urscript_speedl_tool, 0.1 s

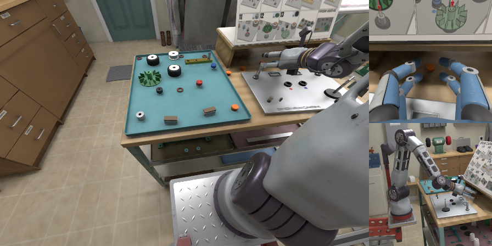R 375 279 544, -18 46 87, 98 0 21, 34, tips 18 -25 147, 18 25 146, -18 26 147, -18 -26 147. Base. Camera 317, 0 81 58, 100 0 0

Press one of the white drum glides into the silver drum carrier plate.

speedl(in_tool([0.007, 0.003, 0.075, 0.00, 0.00, 0.00]), a=5)
rq_move(185)
set_thumb([0.000, 0.000, 0.000])
set_index([0.000, 0.000, 0.000])
set_middle([0.000, 0.000, 0.000])
set_ring([0.000, 0.000, 0.000])
set_base([0.000, 0.000, 0.00])
